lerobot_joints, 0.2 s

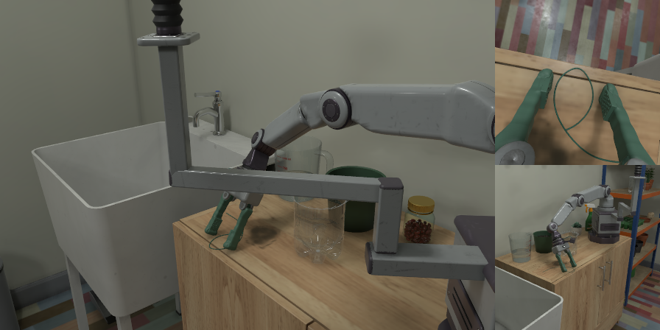R joints -45 91 34 39 60 71, 320 481 19, -36 40 -84, 74 67 0, 61. Camera -526 299 519, 92 13 -37, 13 -99 -3
{"j1.pos": -44.6, "j2.pos": 91.4, "j3.pos": 33.6, "j4.pos": 38.9, "j5.pos": 59.9, "j6.pos": 70.8, "grip.pos": 61}

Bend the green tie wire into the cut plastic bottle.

{"j1.pos": -44.7, "j2.pos": 91.2, "j3.pos": 34.4, "j4.pos": 39.1, "j5.pos": 59.4, "j6.pos": 70.5, "grip.pos": 67}
